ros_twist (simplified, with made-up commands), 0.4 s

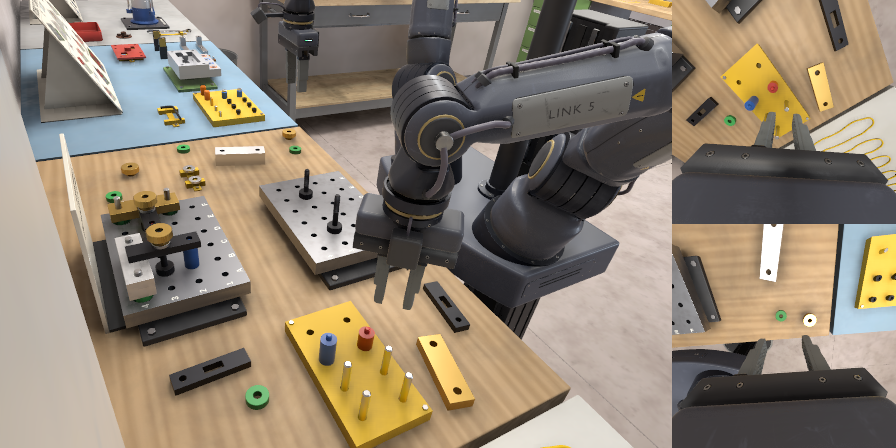R 285 -381 172, 0 0 -100, 0 -100 0, 50. L 445 275 147, 0 0 -100, -76 65 0, 24. Base. Camera 733 600 540, -42 -70 -57, -88 46 8

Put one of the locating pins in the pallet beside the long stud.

right_twist: {linear: {x: 0.000, y: 0.001, z: 0.000}, angular: {x: 0.00, y: 0.00, z: 0.00}}
right_gripper: {position: 0.050}
left_twist: {linear: {x: 0.006, y: 0.026, z: -0.129}, angular: {x: 0.01, y: 0.00, z: 0.17}}
left_gripper: {position: 0.024}
cmd_vel: {linear: {x: 0.000, y: 0.000}, angular: {z: 0.000}}
